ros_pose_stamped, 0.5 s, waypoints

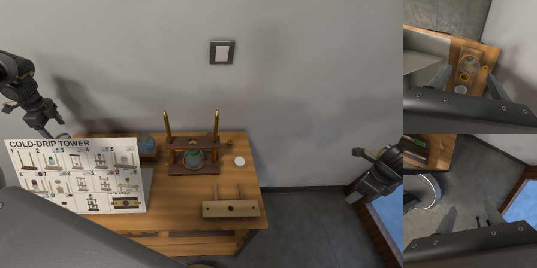R 562 -358 123, 0 0 -100, 84 -54 0, 62. L 395 761 165, 0 0 -100, 92 39 0, 80. Base. Head 21 49. Camera 123 28 745, 61 23 -76, 36 -93 0
right_pose: {position: {x: 0.5617, y: -0.3578, z: 0.1226}, orientation: {x: 0.878, y: 0.478, z: 0.000, w: 0.002}}
right_gripper: {position: 0.0622}
left_pose: {position: {x: 0.3950, y: 0.7610, z: 0.1650}, orientation: {x: -0.553, y: -0.833, z: 0.001, w: 0.001}}
left_gripper: {position: 0.0801}
base: {forward: 0.0000, left: 0.0000, turn_left: 0.000}
head: {pan: 0.368, tilt: 0.862}

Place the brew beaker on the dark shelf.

right_pose: {position: {x: 0.5617, y: -0.3578, z: 0.1226}, orientation: {x: 0.878, y: 0.478, z: 0.001, w: 0.002}}
left_pose: {position: {x: 0.3939, y: 0.7618, z: 0.1099}, orientation: {x: -0.553, y: -0.833, z: 0.001, w: 0.001}}
